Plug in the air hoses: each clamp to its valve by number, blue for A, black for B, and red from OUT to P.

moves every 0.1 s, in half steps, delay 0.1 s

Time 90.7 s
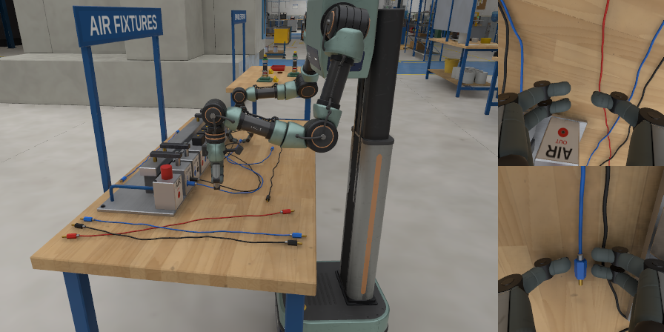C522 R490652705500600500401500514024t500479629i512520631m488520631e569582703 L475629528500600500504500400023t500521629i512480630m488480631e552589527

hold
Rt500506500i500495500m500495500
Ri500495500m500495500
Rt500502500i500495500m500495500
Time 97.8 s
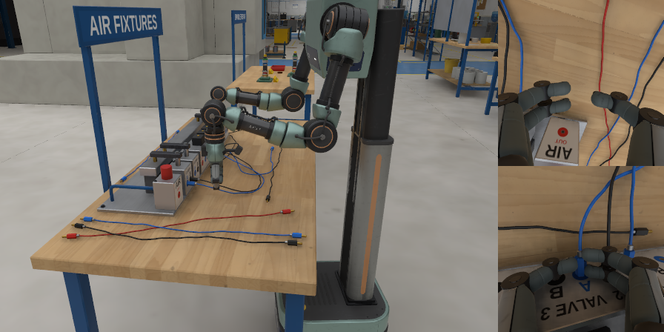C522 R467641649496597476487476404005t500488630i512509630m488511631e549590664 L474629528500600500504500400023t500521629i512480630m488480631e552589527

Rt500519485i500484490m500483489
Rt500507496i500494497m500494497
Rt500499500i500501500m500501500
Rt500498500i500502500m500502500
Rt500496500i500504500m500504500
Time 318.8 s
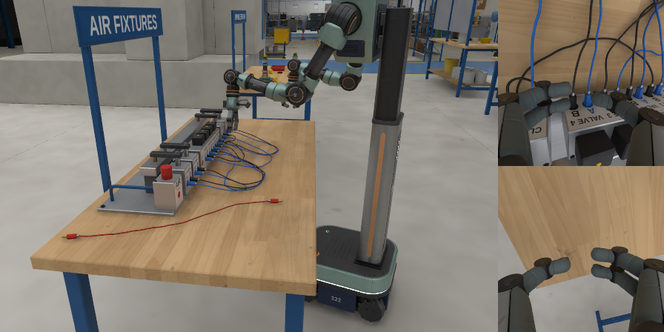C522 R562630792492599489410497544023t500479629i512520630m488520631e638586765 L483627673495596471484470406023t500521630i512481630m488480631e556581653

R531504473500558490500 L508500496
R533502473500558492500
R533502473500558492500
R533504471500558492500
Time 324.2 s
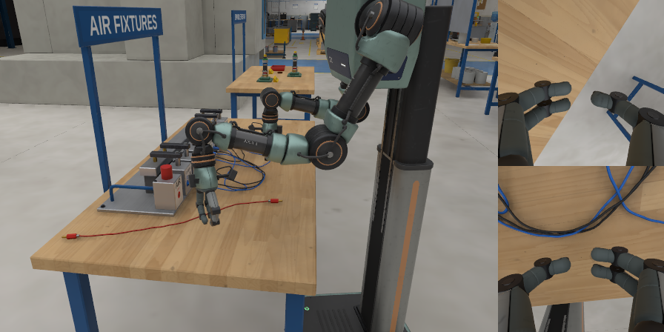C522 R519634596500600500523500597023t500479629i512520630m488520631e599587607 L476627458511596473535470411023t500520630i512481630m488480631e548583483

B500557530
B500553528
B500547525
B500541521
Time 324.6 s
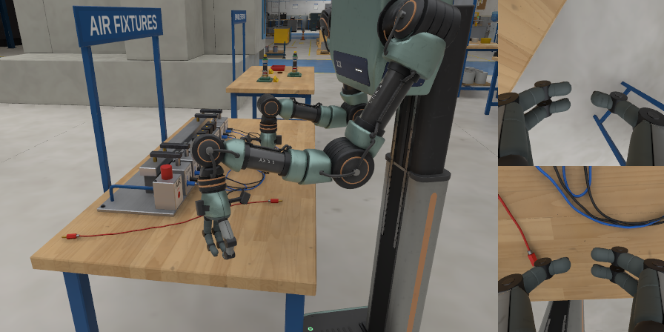C522 R516634566500600500515500599023t500479629i512520630m488520631e595587582 L485627425513596474542470414023t500520630i512481630m488480631e555583455

B501535519
B501530516
B501524513
B500517509
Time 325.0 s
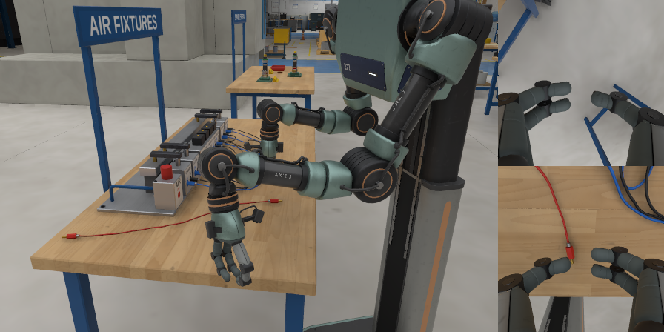C522 R516634548500600500510500600023t500479629i512520630m488520631e593587567 L492627405515596474546470417023t500520630i512481630m488480631e561582437

B500511506
hold
hold
hold
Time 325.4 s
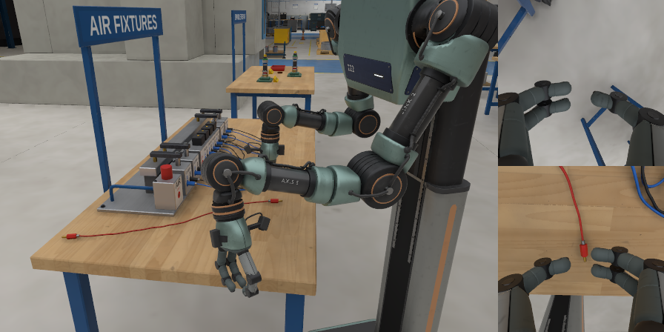C522 R516634542500600500508500600023t500479629i512520630m488520631e593587561 L495627399515596475548470417023t500520630i512481630m488480631e563582431

hold
hold
hold
hold
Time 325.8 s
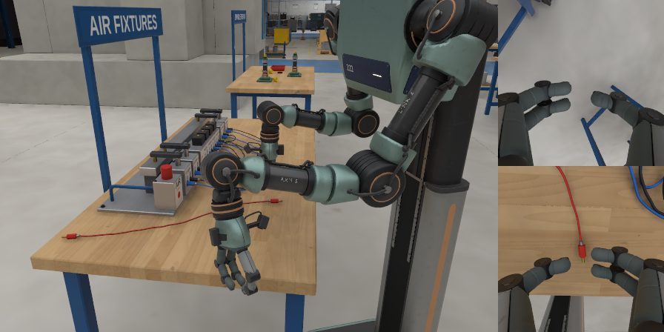C522 R516634543500600500508500600023t500479629i512520630m488520631e593587562 L494627400515595474548470417023t500520630i512481630m488480631e563582432

L502498500
hold
hold
hold
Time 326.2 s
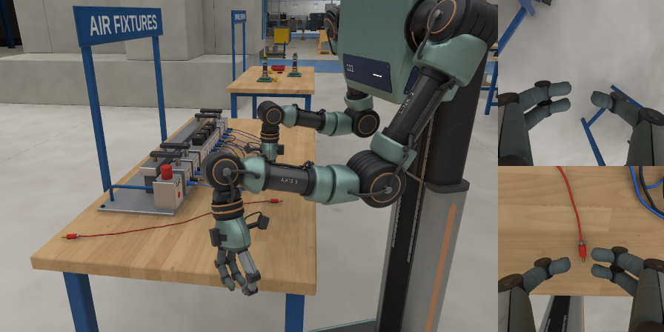C522 R516634543500600500508500600023t500479629i512520630m488520631e593587562 L494627400515595474548470417023t500520630i512481630m488480631e563582431

R504508500
R508520502500498500500
R512536502
R512548504500496500500
R510554502
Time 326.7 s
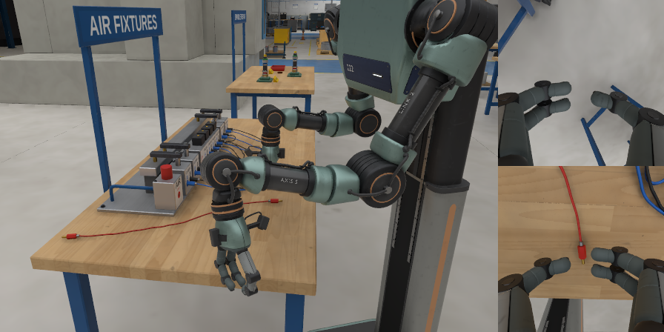C522 R517638543500600500508500600023t500479629i512520630m488520631e594586562 L494627400515595474548470417023t500520630i512481630m488480631e563582431

R508552502
R506542500
R502532500
R502520500
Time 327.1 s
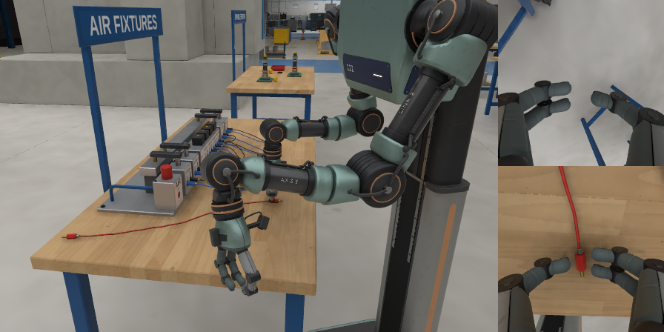C522 R519649543500600500506500600023t500479629i512520630m488520631e596586561 L494627400515595474548470417023t500520630i512481630m488480631e563582431

R500510500
R502502500
hold
hold
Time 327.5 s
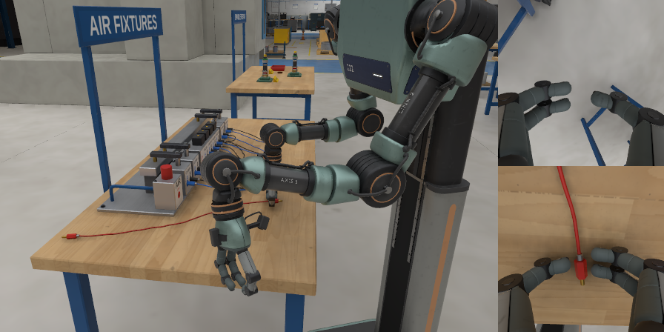C522 R519652543500600500506500600023t500479629i512520630m488520631e596586561 L494627400515595474548470417023t500520630i512481630m488480631e563582431

Rt500505500i500495500m500495500
hold
Rm500495500
Rt500503500i500495500m500495500
Rt500503500i500495500m500495500
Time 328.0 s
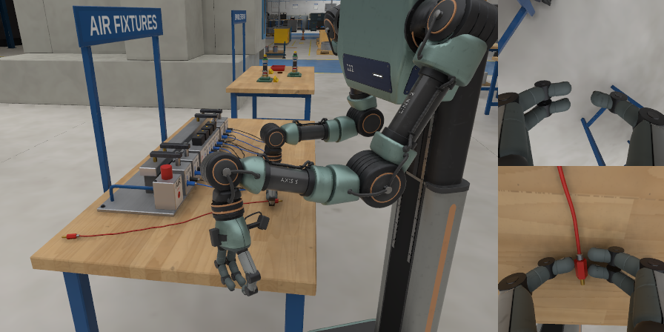C522 R519652543500600500506500600015t500483629i512515630m488515631e596586561 L494627400515595474548470417023t500520630i512481630m488480631e563582431

Ri500495500m500495500
Rt500498500i500495500m500500499
Ri500495500m500501499
Ri500495500
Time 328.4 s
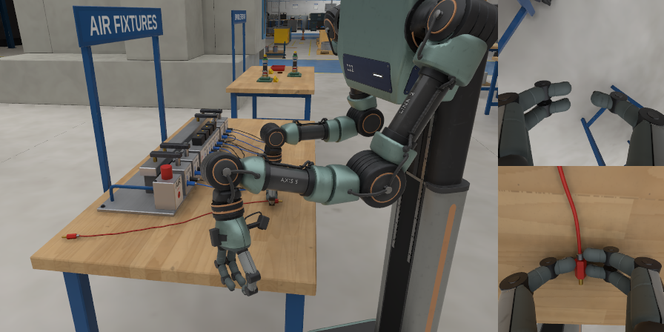C522 R519652543500600500506500600010t500485630i512510631m488512631e596586561 L494627400515595474548470417023t500520630i512481630m488480631e563582431

Rt500506497i500498498m500495498
Rt500517490i500491493m500487493
Rt500524483i500484488m500480488
Rt500521485
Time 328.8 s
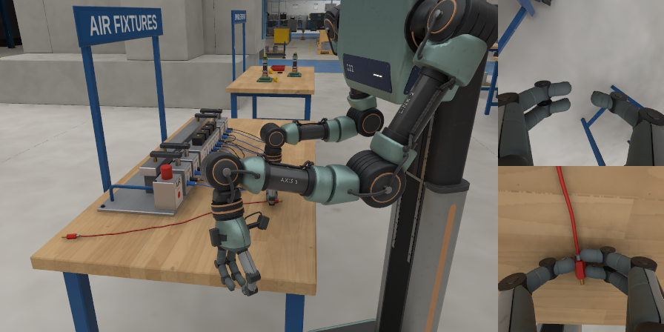C522 R518652543500600500506500600006t500486628i512507629m488511630e596586561 L494627400515595474548470417023t500520630i512481630m488480631e563582431

Rt500522484i500482488m500481489
Ri500481487m500480488
Rt500522483
Rt500523482m500480487
R502498502 L504498494500498502500
R502492502t500523481i500480486 L507498480502496502500
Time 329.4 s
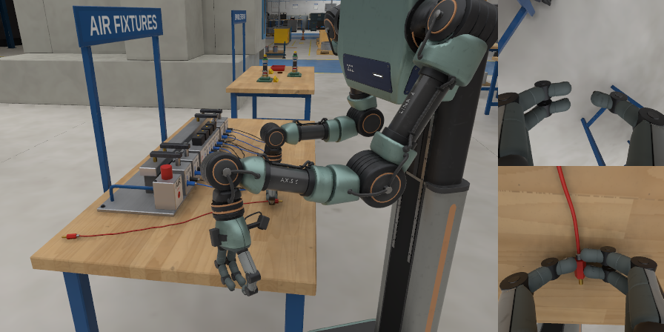C522 R519652543500600500506500600005t500487629i512508630m488510630e596586561 L494627400515595474548470417023t500520630i512481630m488480631e563582431

R500476500 L514500457504492504500
R496458500 L524500431506488508500
R492444500 L529502411506484510500m500501500
R490434500 L531502403508480512500
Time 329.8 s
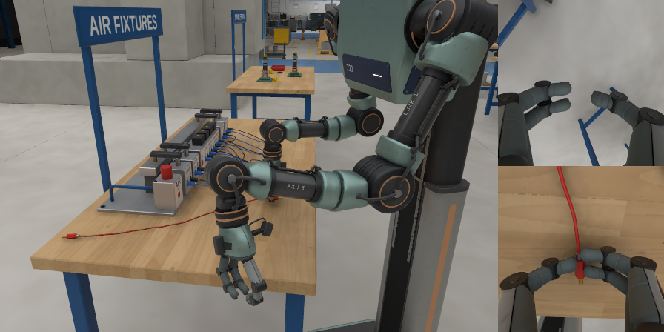C522 R518648543500600500506500600005t500487629i512508630m488510630e596586562 L497627392514596477553474419023t500520630i512481630m488480631e566583423

R486424498498500504500 L532502401510480512500
R484418497498500508500 L532502401510480510500
R484418497498498512500 L531500405508480510500
R482416497499498516500 L531500405508480510500
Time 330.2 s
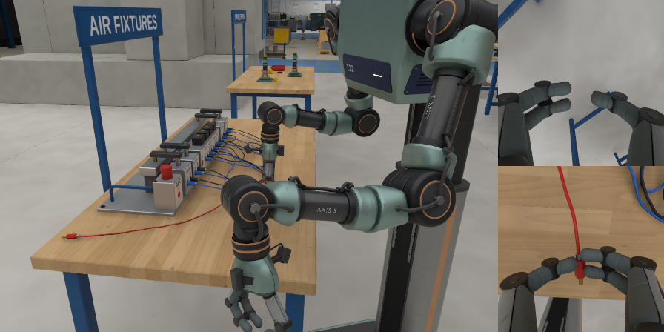C522 R515632543497600499506501600005t500487630i512507630m488510630e593587563 L503628371509599485565483426023t500520630i512481630m488481631e574579402

R480424495499490516500 L532502401510480510500
R478442495500480512500 L532502401510480508500
R474466493502466508500 L531500405510480508500
R470484495504454504500 L529500411508480508500
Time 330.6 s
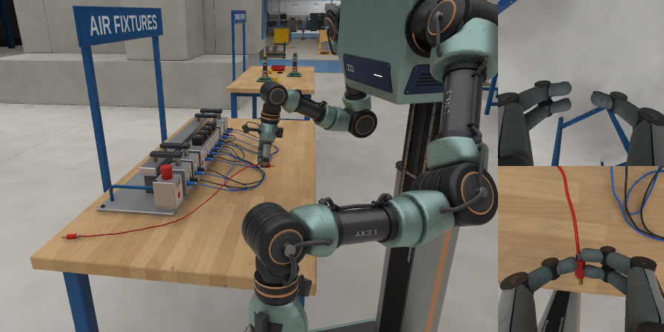C522 R510617542487599498499502600005t500487630i512507630m488510630e590587562 L509629351504600493576492436023t500520630i512481630m488481631e580571387

R470496495506446502500 L525500425506484506500
R470500497508444502500 L518500445506488504500
R468500495508444502500 L511498470
R468500495508444502500 L506498488500498502500
